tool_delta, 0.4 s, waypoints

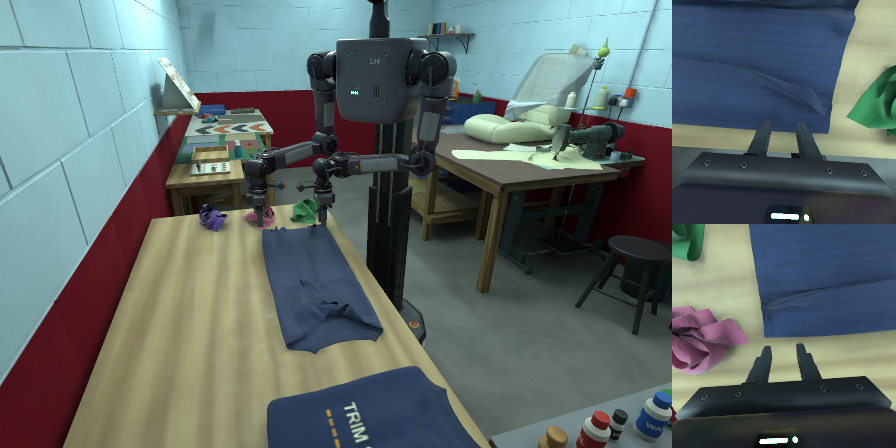R -292 596 1303, -3 100 -1, 24 0 -97, 35. L -53 598 1312, -3 100 -1, -26 0 97, 35. Base. Camera 1463, 0 42 91, 100 0 0

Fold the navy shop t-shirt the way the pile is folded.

R515493507500500495500 L487564506500500497500 B500500500
